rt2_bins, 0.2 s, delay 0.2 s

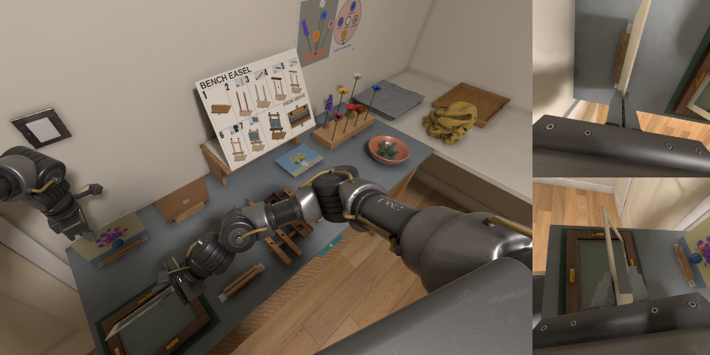R 426 133 112, 8 74 -67, 87 27 40, 26. L 660 300 133, 0 0 -100, -95 -30 0, 2. Base. Camera 125 -30 783, 63 -26 -73, -38 -93 0

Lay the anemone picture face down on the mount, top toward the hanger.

0 114 124 112 128 128 128 195 106 119 138 129 124 167 254 128 128 128
